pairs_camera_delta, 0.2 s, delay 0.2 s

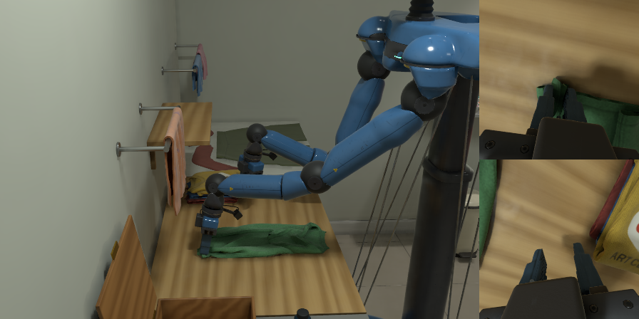R 25 107 1842, -16 89 42, -58 -43 69, 40. L -115 292 1602, -20 94 27, -5 -28 96, 18. Base. Camera 901, -1 -92 -38

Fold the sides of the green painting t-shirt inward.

R: rotation rx=+0.0 ry=+0.1 rz=+0.0 | L: position x=+0 y=-2 z=+4 rotation rx=+9.8 ry=+1.6 rz=+1.2 grip=+8 | base forward=+0 left=+0 turn_left=+0.0
